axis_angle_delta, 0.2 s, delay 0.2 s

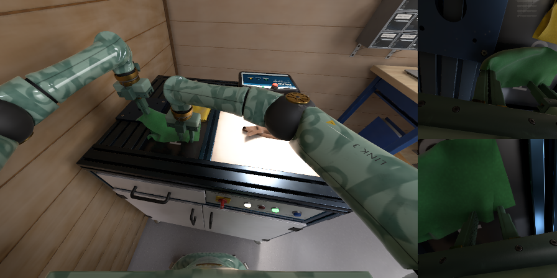R 531 90 912, 2 2 -100, -21 -98 -2, 34. L 607 249 989, 0 -8 -100, -16 -98 8, 2. Base. Head 0 49. Camera 161 0 1328, 66 0 -75, 0 -100 0

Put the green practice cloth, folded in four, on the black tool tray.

right position: -0.1 -0.6 -0.1; rotation: 0.01 -0.98 -0.18 0.1; gripper: 4.1
left position: 0.0 0.0 0.0; gripper: 0.0
base: 0.0 0.0 0.0
head: 0.1 0.0
